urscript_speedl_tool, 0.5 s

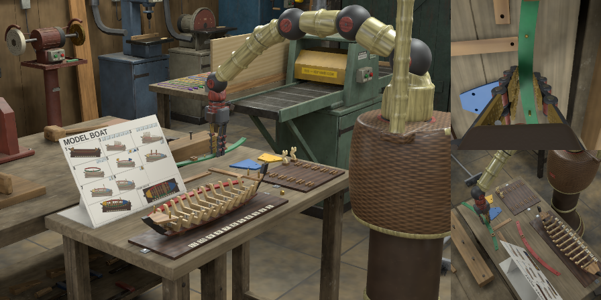R -36 772 2514, -1 100 1, -77 -1 63, 23. Camera 828, 0 29 96, 100 0 0

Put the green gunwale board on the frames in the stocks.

speedl(in_tool([0.063, -0.205, -0.088, 0.00, 0.00, 0.00]), a=5)
rq_move(229)
